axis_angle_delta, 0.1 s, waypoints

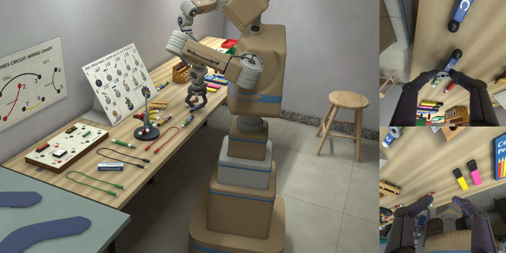R 354 -303 152, -24 29 -93, -76 -65 0, 38, tips 0 -28 146, 0 27 146. L 278 -49 29, 7 -36 -93, 98 19 0, 18, tips 0 18 145, 0 -17 146. Base. Camera -13 1722 910, 16 -86 -49, -98 -20 3

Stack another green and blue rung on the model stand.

right position: 0.0 0.1 0.0; rotation: -0.98 0.19 0.01 0.1; gripper: 3.8; thumb: 0.0 0.0 0.0; index: 0.0 0.0 0.0
left position: 0.8 1.3 6.0; rotation: -0.14 -0.19 0.97 0.5; gripper: 0.4; thumb: 0.0 -2.1 -1.0; index: 0.0 3.1 -1.6
base: 0.0 0.0 0.0
